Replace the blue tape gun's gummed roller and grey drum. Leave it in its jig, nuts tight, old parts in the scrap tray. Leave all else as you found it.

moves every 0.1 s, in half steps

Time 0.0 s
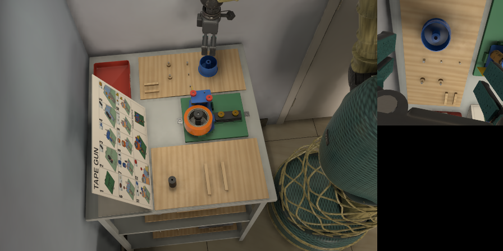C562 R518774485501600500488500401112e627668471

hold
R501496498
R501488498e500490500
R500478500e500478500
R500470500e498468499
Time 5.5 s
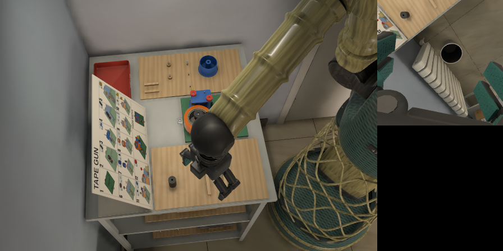C562 R511718325501600501570500429112e590612405

B500500578
B500500575
B500500572
R499498502 B500500568
B500500563
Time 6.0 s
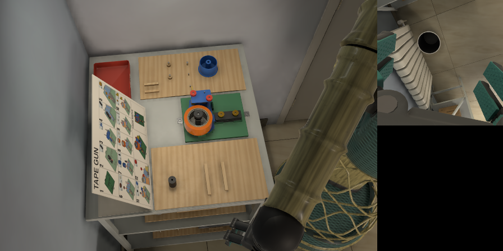C562 R534718286500600501586500448112e592612380

B500500559
B500500554
B500500547
R499500502 B500500540
B500500534
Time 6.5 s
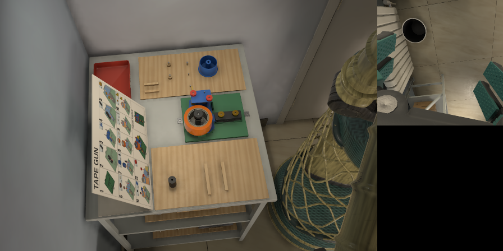C562 R560718258500600501594500467112e597612363

R499498504 B500500527
B500500519
B500500512
R499500502 B501500505
B507500501
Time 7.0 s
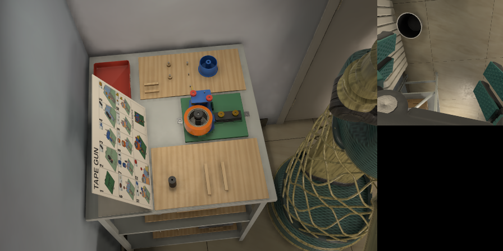C562 R568718252500600501596500472112e599612358

B518500499
B530500499
B541500500
B550500500
B557500499
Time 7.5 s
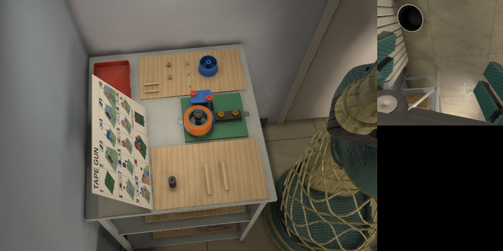C562 R562718232500600500596500472112e594612341

B561500499
B561500500
B557500500
B552500500
B544500500
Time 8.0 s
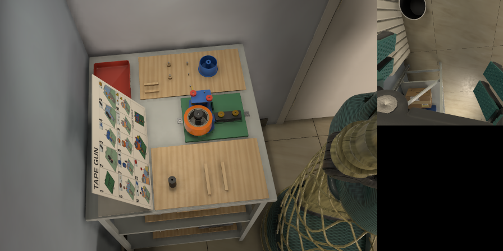C562 R553718203500600501596500472112e586612311

B534500500
B521500500
B509500499
B501500495
B499500488
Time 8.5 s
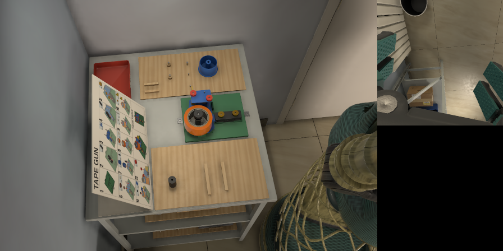C562 R550718197500600501596500471112e583612302

B500500480
R496502499 B500500471
B499500463
B499500456
R501498504 B499500449
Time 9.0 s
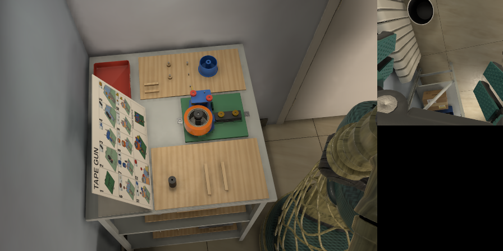C562 R531718214500600501591500458112e579612312

B500500443
R498500499 B500500438
R499498502 B500500432
B500500428
B500500424
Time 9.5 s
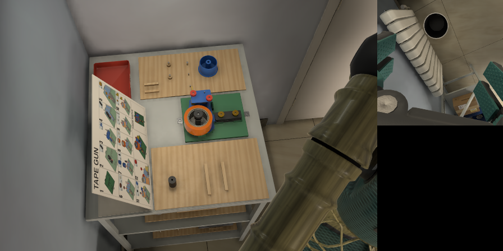C562 R503718252500600500577500437112e574612334

R500500500 B500500421
B500500420
B500500418
B500500418
B500500418
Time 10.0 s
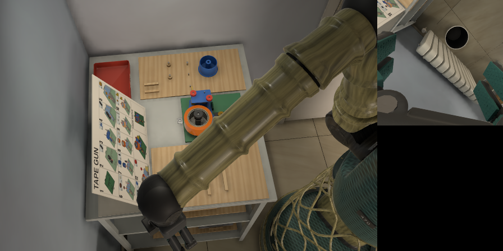C562 R483718305501600500555500416112e576612361

B500500420
B500500422
B500500425
B500500428
B500500433
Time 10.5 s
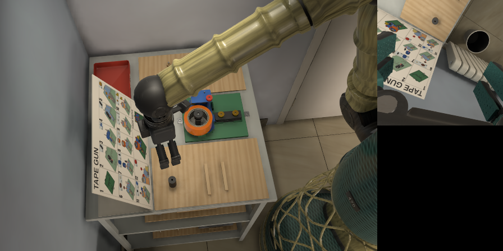C562 R480718357501600500529500404112e585612386

B500500439
R501500496 B500500445
B500500451
B500500458
B500500466
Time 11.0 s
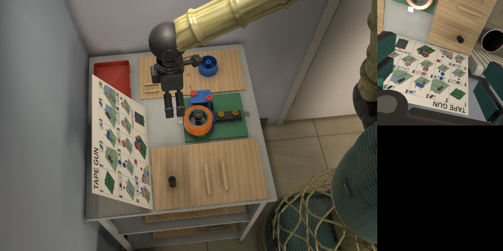C562 R487718391501600500510500400112e596612400

R499500497 B500500473
R499500496 B500500481
B500500490
R499498496
hold
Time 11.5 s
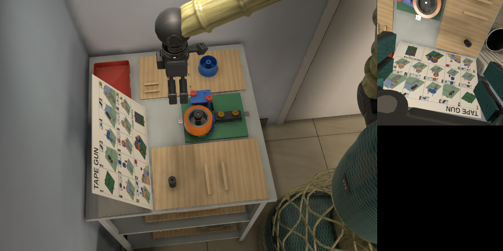C562 R489718399501600500505500400112e600612404

R499500497
hold
hold
hold
R503508503500502500500
R511528512500510500500
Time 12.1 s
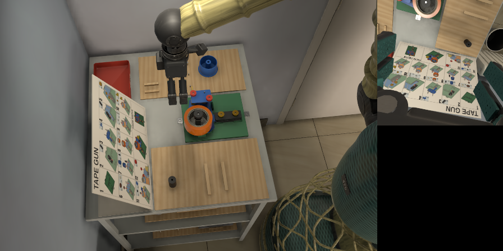C562 R489719399501600500505500400112e599612404

R523558527500522500500
R538586543498532499500e496502507
R554606552498542499500e494502511
R569612559500548500500e496502507
R581614559502550501500e496502505
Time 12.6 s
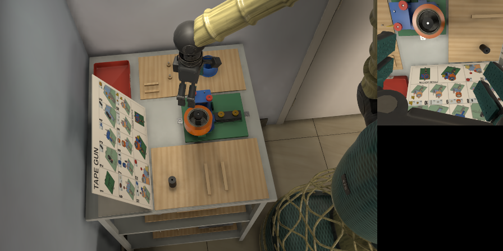C562 R501743411501600499472499404112e598613405

R587604555502548501500e495502503
R585590548502546501500e496502501
R574570536502538501500e496502501
R554544522502526501500
R530522510502514501500
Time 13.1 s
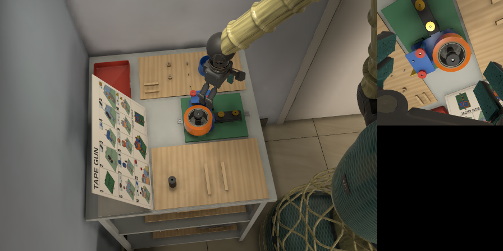C562 R522765422500600499438499422112e597614407

R511506504
R502500501501500498500
hold
hold
R492506506500504500460
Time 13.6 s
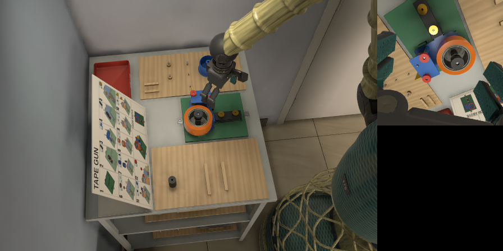C562 R523766423500600500436500423112e596614406

R480514514500508500460
R464528532500512500460
R449538546500518500460
R440544553500520500460
R440544553502522501500
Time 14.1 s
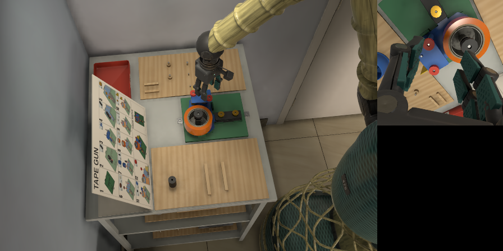C562 R512774433501600500427500432046e582620411

R449538546502520501500
R458530536499516502500
R473520525499510502500
R484512516502506501500
hold
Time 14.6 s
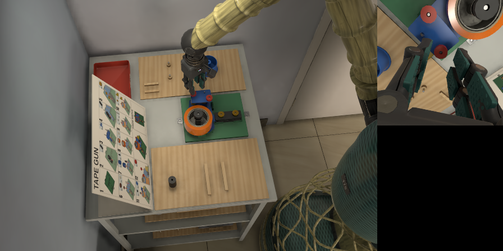C562 R502782442501600500418500442033e570628414

R498498499
hold
hold
hold
hold
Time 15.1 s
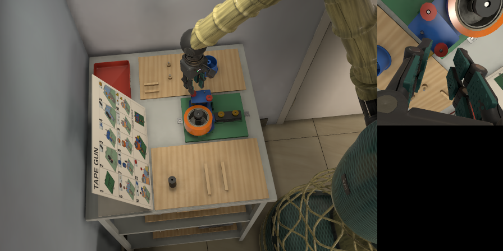C562 R502782442500600500418501442033e570628414

R501514498
R499528497
R498542499
R498544499
R501536498499500502500
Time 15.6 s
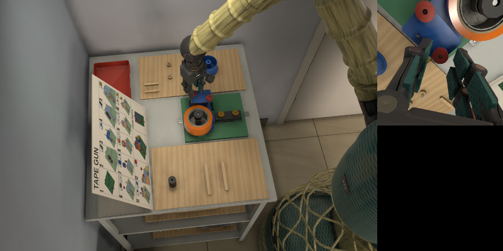C562 R502790442501600500418501442033e565632416

R501526498
R501514498
hold
hold
R500500500500500500479
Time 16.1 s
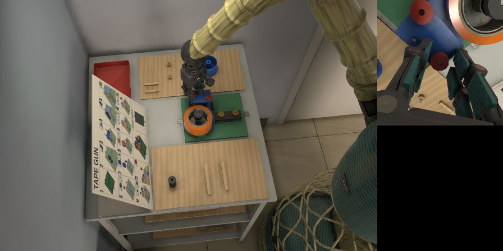C562 R502794442500600500418500442033e563634417

R500500500
hold
hold
hold
hold
R501498498500454500500
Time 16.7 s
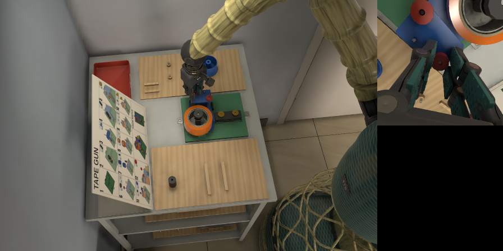C562 R502794442500600500418500442021e562634417

R501498498500408500500
R502500501500392500500
R500498500500388500500
R500498500500390500500e527512587
R500500500500390500500
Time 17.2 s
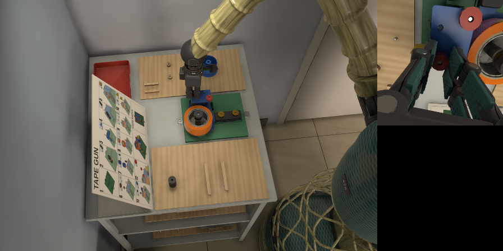C562 R502794442500600500501500400021e569636437

R501498498500390500500
R501500498500392500500
R501500498500392500500e529532590
R501500498499392502500
R501500498499390502500
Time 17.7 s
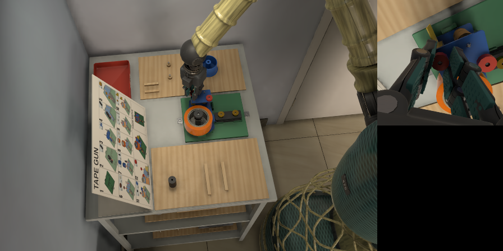C562 R502794442500600500587500451021e576643460

R501500498499398502500
R501500498500426500500
R501500498500456500512
R501500498499480502500
hold
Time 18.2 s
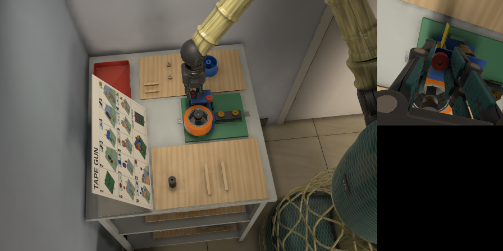C562 R502794442500600500600500509033e581650472

hold
R501498498500508500500e499502502
R501498498500546500500
R501500498498586499500
R499498496498604499500
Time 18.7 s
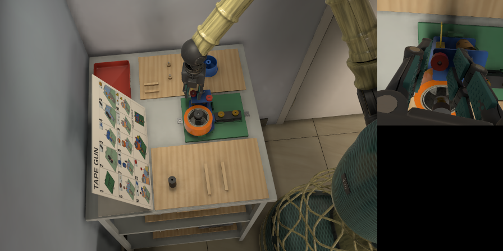C562 R502794442500600500597500476034e579646466

R499498497500608500500
R500498500500608500500
R502498501498608499500
R502498501498606499500
R500500500501606498500
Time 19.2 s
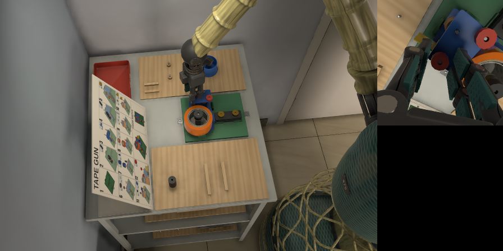C562 R502794442500600500529500404034e571637444

R501500498501608498500e474486421
R501500498500608500500
R500498500500606500500
R500498500500608500500
R501500498500606500500
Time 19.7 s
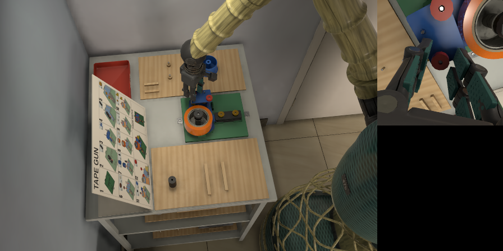C562 R502794442500600500433500426034e564634422

R501500498500606500500
R503500499498606499500
R500500500498608499500
R500500500500606500500
R501500498500606500500
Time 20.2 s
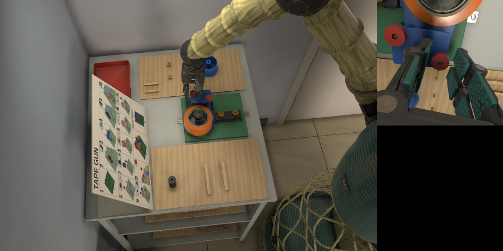C562 R502794442500600500402500518034e557637401

R501498498500608500500
R502500501500602500500e476524427
R500500500500572500500
R500500500500536500500
R500498500500514500500
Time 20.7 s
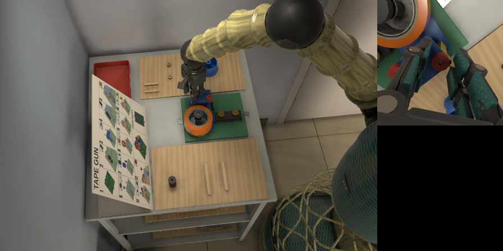C562 R502794442500600500441500581034e552642386

hold
hold
R500500500500500500478
hold
hold
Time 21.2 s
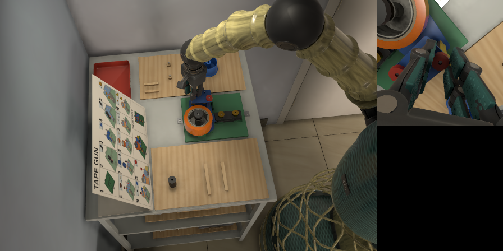C562 R502794442500600500443500582022e552642385

hold
R501500498500492500500
R501500498500454500500
R501500498502414501500
R503500499500394500500
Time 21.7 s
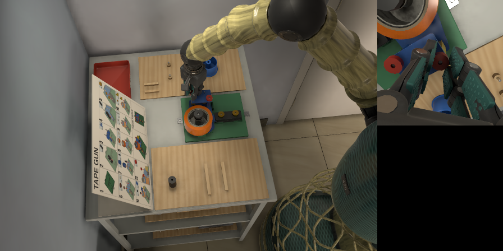C562 R502794442500600500425500566021e554639392

R503500499500390500500
R501500498500392500500
R500500500500392500500
R500500500500392500500
R500500500500392500500
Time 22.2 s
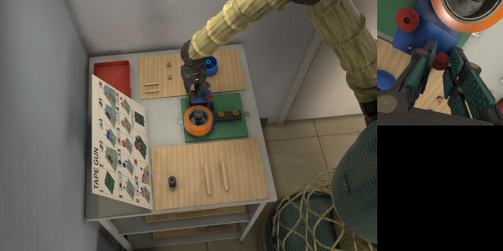C562 R502794442500600501408500460021e561635413

R500500500500394500500
R499500497500394500500
R499500497500394500500e527506587
R500500500500392500500
R500500500500392500500
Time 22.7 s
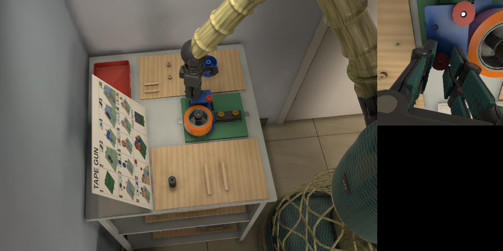C562 R502794442500600501486500401021e568635435

R501500498500394500500
R501500498500392500500
R501500498500392500500
R501500498500394500500
R501500498500394500500
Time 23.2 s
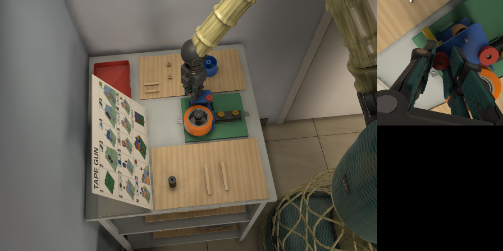C562 R502794442500600500578500437021e576641457

R501500498500392500500
R500500500500398500500
R500500500500430500500e519534557
R501500498500462500512
R501500498500486500500
